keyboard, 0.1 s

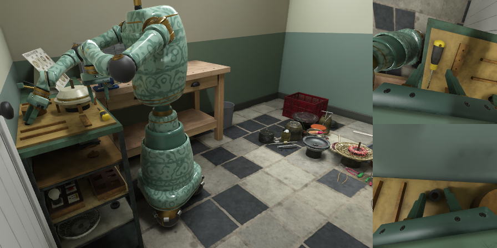R -738 387 953, -41 78 -47, -76 -1 65, 46. L -411 314 1000, 0 100 0, -85 0 -53, 54. Base. Camera 1237, -2 42 91, 100 5 0

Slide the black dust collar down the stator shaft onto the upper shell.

-
